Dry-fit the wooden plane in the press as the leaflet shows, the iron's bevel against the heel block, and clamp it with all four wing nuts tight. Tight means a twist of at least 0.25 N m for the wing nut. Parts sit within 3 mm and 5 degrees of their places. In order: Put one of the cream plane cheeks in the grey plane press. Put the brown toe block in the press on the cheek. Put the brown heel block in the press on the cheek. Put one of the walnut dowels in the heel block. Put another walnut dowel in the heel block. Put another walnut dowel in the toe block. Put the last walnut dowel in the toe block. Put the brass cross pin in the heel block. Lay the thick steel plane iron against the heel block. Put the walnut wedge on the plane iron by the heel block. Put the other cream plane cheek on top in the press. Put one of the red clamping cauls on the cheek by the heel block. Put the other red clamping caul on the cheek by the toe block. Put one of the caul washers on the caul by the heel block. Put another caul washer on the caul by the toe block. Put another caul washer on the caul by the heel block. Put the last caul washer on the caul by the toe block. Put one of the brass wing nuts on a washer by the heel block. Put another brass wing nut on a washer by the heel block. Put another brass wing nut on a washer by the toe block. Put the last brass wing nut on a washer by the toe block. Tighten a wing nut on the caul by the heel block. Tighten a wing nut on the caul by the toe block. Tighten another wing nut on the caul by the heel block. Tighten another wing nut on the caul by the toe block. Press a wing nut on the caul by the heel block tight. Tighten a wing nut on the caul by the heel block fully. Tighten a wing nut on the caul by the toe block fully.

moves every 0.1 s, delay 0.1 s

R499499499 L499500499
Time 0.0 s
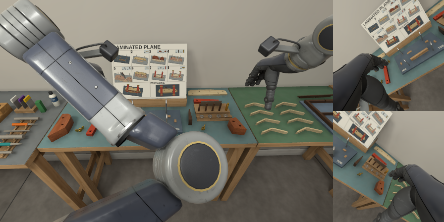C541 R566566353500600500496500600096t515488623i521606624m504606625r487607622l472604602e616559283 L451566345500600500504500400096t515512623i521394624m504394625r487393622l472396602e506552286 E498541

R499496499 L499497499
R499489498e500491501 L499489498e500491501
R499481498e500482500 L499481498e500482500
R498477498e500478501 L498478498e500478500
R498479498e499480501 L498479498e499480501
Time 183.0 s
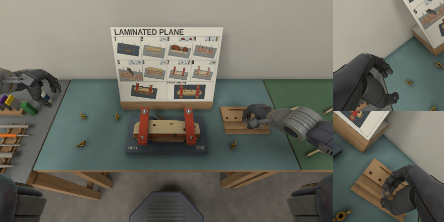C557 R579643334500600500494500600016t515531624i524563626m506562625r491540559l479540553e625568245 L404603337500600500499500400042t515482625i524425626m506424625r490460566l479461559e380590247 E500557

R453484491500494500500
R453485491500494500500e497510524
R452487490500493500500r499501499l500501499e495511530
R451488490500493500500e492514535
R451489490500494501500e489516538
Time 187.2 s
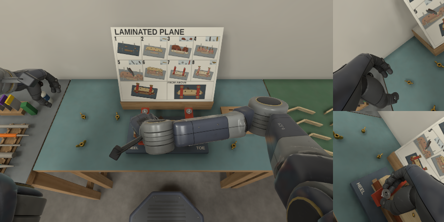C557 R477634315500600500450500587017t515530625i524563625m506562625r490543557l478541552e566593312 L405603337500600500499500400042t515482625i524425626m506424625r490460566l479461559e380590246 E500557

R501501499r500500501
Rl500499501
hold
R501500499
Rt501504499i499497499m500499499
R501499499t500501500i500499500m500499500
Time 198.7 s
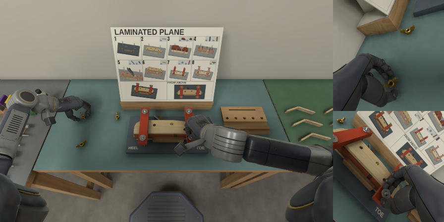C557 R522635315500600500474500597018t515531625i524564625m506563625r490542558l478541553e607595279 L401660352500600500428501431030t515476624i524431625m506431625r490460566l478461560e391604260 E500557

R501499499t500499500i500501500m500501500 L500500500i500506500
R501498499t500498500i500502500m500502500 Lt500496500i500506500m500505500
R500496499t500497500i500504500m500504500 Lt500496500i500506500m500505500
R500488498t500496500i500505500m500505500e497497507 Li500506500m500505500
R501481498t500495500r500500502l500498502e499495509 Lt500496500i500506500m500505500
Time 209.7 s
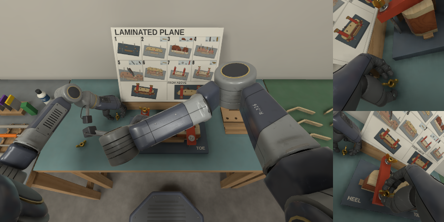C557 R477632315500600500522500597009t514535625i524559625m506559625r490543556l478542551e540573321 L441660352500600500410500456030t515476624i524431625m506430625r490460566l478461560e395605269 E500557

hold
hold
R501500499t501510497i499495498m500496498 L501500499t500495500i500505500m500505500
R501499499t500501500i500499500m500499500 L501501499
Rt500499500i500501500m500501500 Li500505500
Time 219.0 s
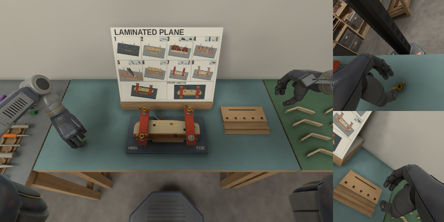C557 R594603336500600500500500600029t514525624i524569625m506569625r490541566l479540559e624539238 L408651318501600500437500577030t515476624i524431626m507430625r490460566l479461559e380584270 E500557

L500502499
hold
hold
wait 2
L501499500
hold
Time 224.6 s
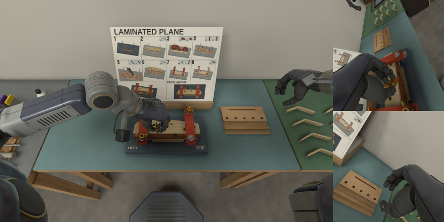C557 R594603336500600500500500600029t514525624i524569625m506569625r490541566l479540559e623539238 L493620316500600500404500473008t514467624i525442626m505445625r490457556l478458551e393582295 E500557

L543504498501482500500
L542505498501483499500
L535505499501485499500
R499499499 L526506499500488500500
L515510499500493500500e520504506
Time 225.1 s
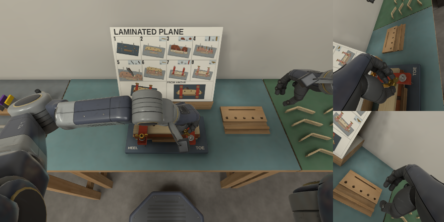C557 R594603336500600500500500600029t514525624i524569625m506569625r490541566l479540559e623539237 L516622315500600500417500444008t514467624i525442626m505445625r490457556l478458551e417588310 E500557

L505513499
L500508499
hold
hold
hold
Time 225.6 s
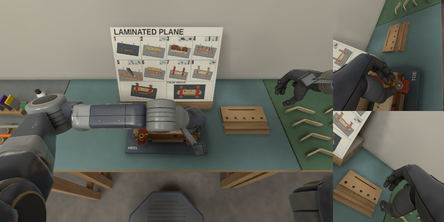C557 R594603336500600500500500600029t514525624i524569625m506569625r490541566l479540559e623539238 L520627315500600500421500439008t514467624i525442626m505445625r490457556l478458551e422590311 E500557

L500504498i497512496
L501509497
L501510498
L500508499
L499505500
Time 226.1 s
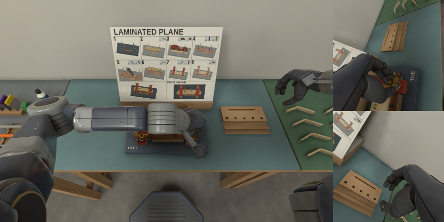C557 R594603336500600500500500600029t514525624i524569625m506569625r490541566l479540559e623539238 L521630315500600500421500439008t514467624i524442626m505445625r490457556l478458551e422592310 E500557

L499503501
L499503500
L499503499
L499502499
Lm501504498
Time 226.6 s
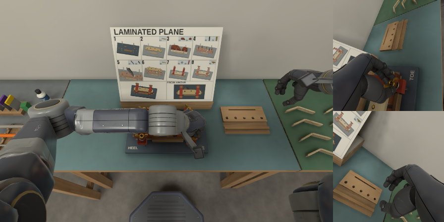C557 R594603336500600500500500600029t514525624i524569625m506569625r490541566l479540559e623539238 L521632316500600500421500439008t514468624i524443626m505445625r490457556l478458551e422593309 E500557

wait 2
Rt505502501i500504501m500501501
Rt528514498i502524500m501514504r500499504l500499501
Rt547534486i503549491m500541502r498509534l499500516
Rt547552469i502559479m499569487r494551554l493520540
Rt523560457i501547476m498565476r493595533l481562538
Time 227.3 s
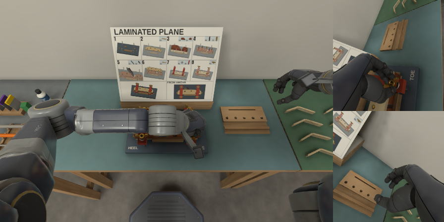C557 R594603336500600500500500600037t541536623i525592625m506585629r490539575l479538563e623539238 L521632316500600500421500439008t514468624i524443626m506445625r490457556l478458551e422593309 E500557

Rt496550462i500528480m498542476r494595498l481580511
Rt487530476i500512489m499517486r498559477l483562488
Rt493511491i499501499m500504496r499520484l494528484
Rt497494504i493478518m499483512r500496503l498505496
Rt494478513i490444529m499429519r502451521l502483511
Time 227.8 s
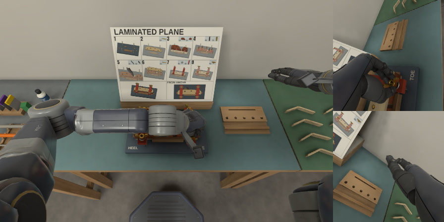C557 R594603336500600500500500600029t559602575i526641600m504651604r483643599l458619589e623539238 L521632316500600500421500439008t514468624i524443626m506445625r490457556l478458551e422593309 E500557

Rt482464513i493419522m501400487r506409502l513439511
Rt470455502i497429508m502416460r507409464l519423481 Lt503483494i497512495m500503499
Rt471463495m503460455r505445451l516441460
Rt481477493l510477461
Rt490488497m501498493
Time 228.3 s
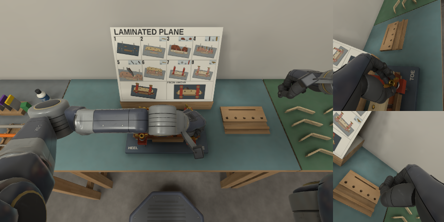C557 R594603336500600500500500600000t532556585i517554626m506545584r489541581l474541578e623539238 L521632316500600500421500439008t514468624i524443626m506445625r490457556l478458551e422593309 E500557

Rt496497496m500500495r500500494l501500495
R497497498500499500500t498499498i500497499r500501495l500500498 Lt502491498i499506498m500502500
R495493497501498500500 L499500498t500500501i500501500m500501500
R488493495502494500500t499499499 L499499498t500501500i500498500m500498500
R477499492502489500500 Lt500502500i500497500m500497500
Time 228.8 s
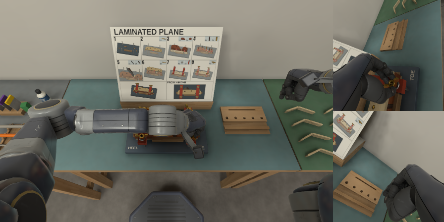C557 R593602336500600501499499600000t522545581i517548625m506544574r490540566l478539560e623539237 L521632316500600500421500439010t514469625i524443626m506445625r490457556l478458551e422593309 E500557

R468504489503485500500e501507498 L499493498t500503499i500496499m500496499
R464506488503483500500e502509499 L499482498t501508500i500490500m500489500r500501502l500501501
R463507487503483501500e502513501 L495479502t501506500i499491500m500487500r500504504l501502505
R462508487504482502500e502515501 L488485507501500499500t501503500m500491501r500501505l500501503
R462509487504482502500 L478490515503501497500r500501503l501502506
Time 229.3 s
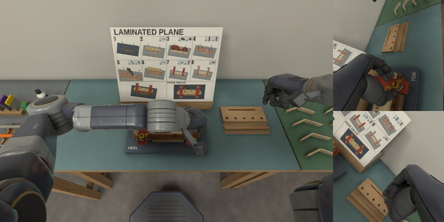C557 R577604331499600506472494596000t521544580i517548625m506544574r490540566l478539560e624543236 L520627316500600500421500439027t515475625i524433626m506434625r490458557l478459552e422590311 E500557

R462509487503482501500 L467492523504502495500r499499505
R462509487503482501500 L458494528504502494500e450493472
R463509488503482502500 L455495530504502494500l500500502
R464510488503482503500e502516514 L455496530504502494500r500500502
R464510488503482503500 L456497531504502494500l500500501
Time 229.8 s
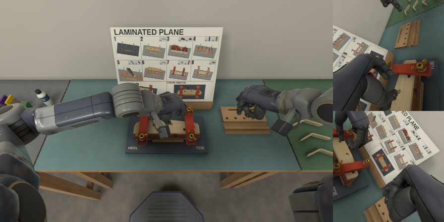C557 R554610324492599511438487578000t521544580i517548625m506544574r490540566l478539560e626554240 L500622331510599507419512442029t515476624i523431626m506431625r490459564l479461559e396587295 E500557

R464510487502482503500 L457498531504502495500
R464510488502482503500 L457499530504502495500r500501501
R464511488502483503500e499516526 L463500525504502495500
R464511488502483503500 L473503518503501496500
R465512488502482503500 L484503510502501498500
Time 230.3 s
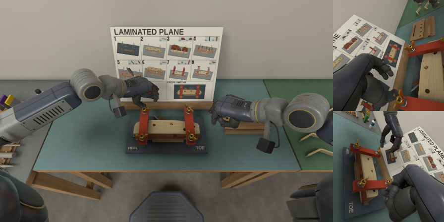C557 R536615318484598511419480555000t521544580i517548625m506544574r490540566l478539560e626561250 L480621346520597513419524446029t515476624i523431626m506431625r490460566l478461559e385583282 E500557

R465512488501482503500 L494501504
R470511490501485503500 L500500500500500500500
R478510492501489503500
R486507494501493502500e495508513
hold
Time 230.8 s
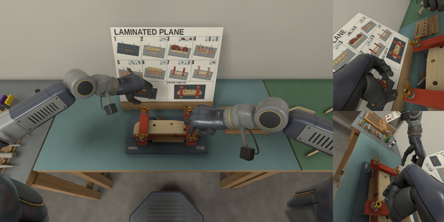C557 R518622313475597507407474527000t521544580i517548625m506544574r490540566l478539560e622572265 L476623349522597515419526447029t515476624i523431626m506431625r490460566l478461559e384584279 E500557

hold
hold
hold
hold
R501500500
hold
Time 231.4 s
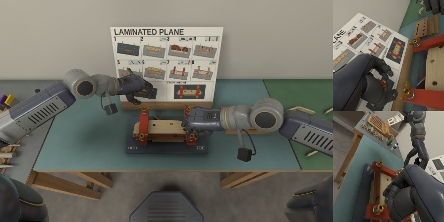C557 R517622312475597507407474526000t521544580i517548625m506544574r490540566l478539560e622572266 L476623349522597515419526447029t515476624i523431626m506431625r490460566l478461559e384584279 E500557

R501500499
hold
hold
hold
Lt515495500i501490501m500495501r500500501
Lt540475492i503464497m500474504r500500517l501502505
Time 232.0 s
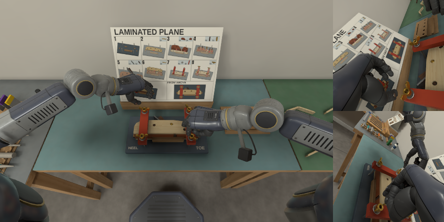C557 R518623313475596507407474526000t521544580i517548625m506544574r490540566l478539560e622572265 L476623349522597515419526447029t515476624i523431626m506431625r490460566l478461559e384584279 E500557

Lt550455477i503439482m499442496r497474548l497493528
Lt537441461i502441474m498428480r492422547l487459544
Lt503440455i500461476m498449479r493402517l477424526
Lt490461469i500484487m499476484r496423488l482427501
Lt491483486i500496496m499492493l492461489
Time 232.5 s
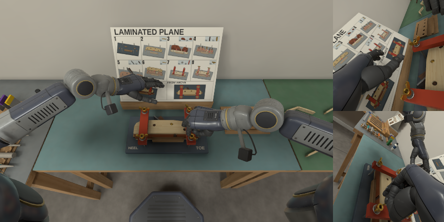C557 R518623313475597507407474526000t521544580i517548625m506544574r490540566l478539560e622572265 L477623349522597515419526447041t571416589i527363604m505358613r483393620l464427605e384584279 E500557

Lt497500501i496511510m499502501l499488491
Lt498514510i491539525m499538517r501519512l500504503
Lt488528514i491571527m500588505r504570513l508538511
Lt476540508i495579514m502595469r507596480l517571493
Lt468544496i498554502m503564450r506576454l518567467
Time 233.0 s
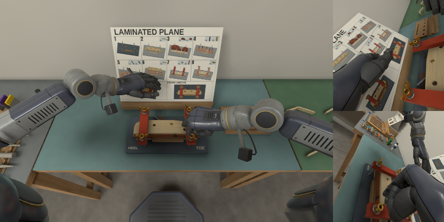C557 R518623313475597507407474526000t521544580i517548625m506544574r490540566l478539560e622572265 L476623349522597515419526447002t555410586i518394624m503392625r484385617l459394598e384584279 E500557

Lt474532493i500524497r504533452l507539458
Lt485519496i500505499r501505476l505510472
Lt495506499i500502499m500501496r500500492l504500490
Lt498502498i501506498
Re497514495 Lr500500499
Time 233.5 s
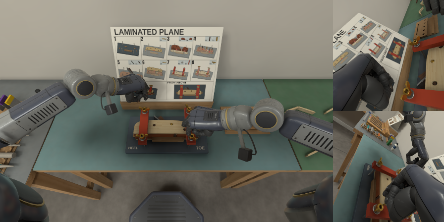C557 R518623313475597507407474526000t521544580i517548625m506544574r490540566l478539560e622572265 L476623349522597515419526447000t523455583i517448626m506456575r490460568l477462561e384584279 E500557

Re494526490 Li501504499l500500499
Re491532488 Li500503499
Re489532488 Li500501500
Re487531489 Li500499500
Re488525492
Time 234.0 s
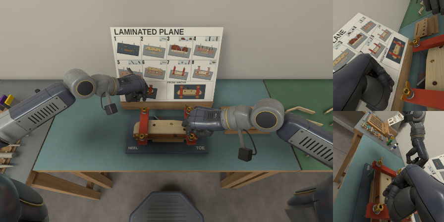C557 R518623313475596507407474526000t521544580i517548625m506544574r490540566l478539560e619585260 L476622349522597515419526447000t522455580i517453624m506457575r490460567l478461560e384584279 E500557

hold
hold
hold
R500509499 L500509499e501501500
R500519499 L500519499
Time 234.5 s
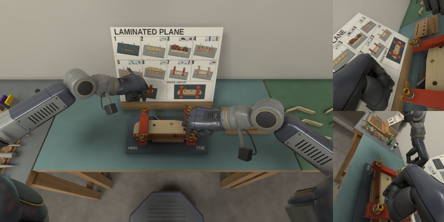C557 R518623313475597507407474526000t521544580i517548625m506544574r490540566l478539560e616591257 L477622349522597515419526447000t521456580i518454624m506457575r490460567l478461560e384584280 E500557

R500521499 L500521499
R500517499 L500517498
R500510499 L500510499
hold
hold
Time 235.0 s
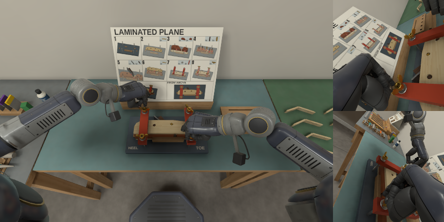C557 R518632313475596507407474526000t521544580i517548625m506544574r490540566l478539560e614595255 L477632349522597515419526447000t521456580i518454624m506457575r490460567l478461560e385588278 E500557

hold
R499499508 L507499493
R499499516 L514499488
R506500517 L510499483
R515500514 L502499479e495500489
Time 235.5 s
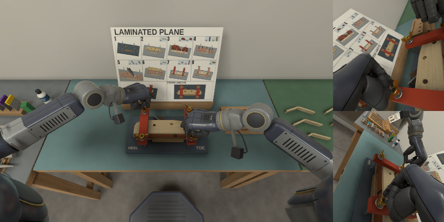C557 R518632317475597507407474526000t521544580i517548625m506544574r490540566l478539560e613595258 L480632346522597515419526447000t521456580i518454624m506457575r490460567l478461560e386589278 E500557

R521500506 L493500478
R523500497i500498499 L485500482i499498501
R518500488 L480499492i499498501
R510500481i500497499 L479499503
R499499479i501496499 L484500514i500501500
